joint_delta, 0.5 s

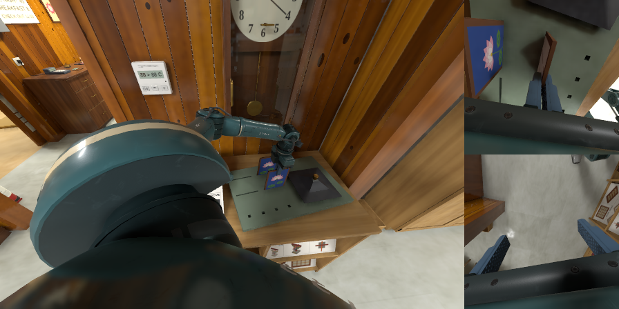R joints 94 5 76 113 81 101 61, 229 -542 1137, 0 0 -100, 0 100 0, 110. L joints 63 54 -79 76 -102 76 5, 505 378 883, 0 0 -100, -29 -96 0, 4. Torso joints 480. Base. Head 59 41. Camera 73 72 1416, 39 64 -66, 86 -52 0

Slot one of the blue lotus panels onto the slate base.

L582555540593533621547496 B500500500 E499500
